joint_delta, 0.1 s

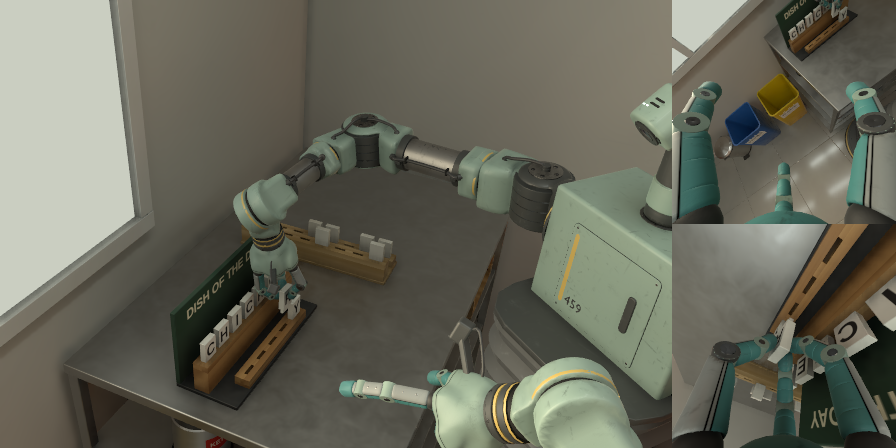R joints 84 68 -94 94 129 -121 120, 408 -480 127, -25 -12 -96, 61 -79 -6, 10, tips 0 -17 146, 9 7 145, -8 7 146. L joints 73 41 -44 119 -118 91 -107, 491 69 363, 30 -70 -65, -90 -43 5, 142, tips 0 82 147, 71 -41 147, -71 -41 147. Torso joints 451. Base. Camera 840 519 991, -40 -74 -54, -89 44 6

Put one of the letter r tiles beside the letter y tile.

R439492528482449546466490t500506497i497497498m504496498 B500500500
